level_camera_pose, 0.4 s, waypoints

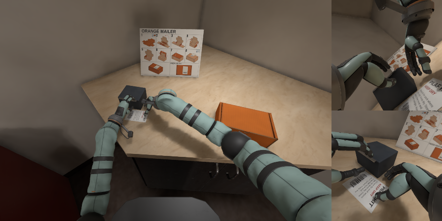R -106 498 455, -54 84 -7, -5 5 100, 50, tips 12 8 105, 17 70 105, 3 70 105. L -167 456 457, 24 50 83, -14 86 -48, 30, tips 12 -18 104, 17 -60 105, 3 -61 105. Base. Head 0 45. Camera 533, 0 74 67, 100 0 0
R474624364446584493495505600050t500500500i500500500m500500500 L458614364524550583486586452030t500500500i500500500m500500500 B500500500 E500500

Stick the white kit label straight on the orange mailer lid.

R474624364446584493495505600055m500514500 Li501500500
